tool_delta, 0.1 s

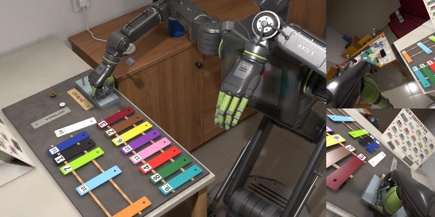R -288 1077 1327, 0 100 1, -79 0 -61, 7, tips 18 31 107, 19 61 109, 6 45 63, -10 43 56, -22 42 51. L 133 754 857, 0 100 0, 67 0 74, 96, tips 15 12 123, 21 -106 124, 4 -106 125, -13 -107 122, -28 -104 102. Base. Camera 1945, -4 65 76, 100 6 0

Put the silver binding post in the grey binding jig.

R501499501500500500503t500496501i500503500m500500500r500500500l501500500 L500500500500500500500
